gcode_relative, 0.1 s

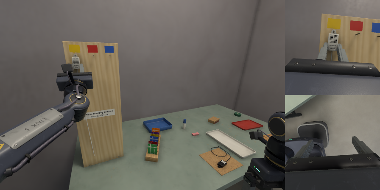R 304 -345 981, 0 0 -100, 0 -100 0, 110. L 595 265 1314, 83 32 47, 36 -93 0, 26. Base. Camera 65 -1 1353, 96 -1 -29, -1 -100 0

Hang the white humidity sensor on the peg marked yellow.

T2 G91 G1 X0.3 Y0.4 Z-0.2 A0.0 B0.0 C0.0 S0.0
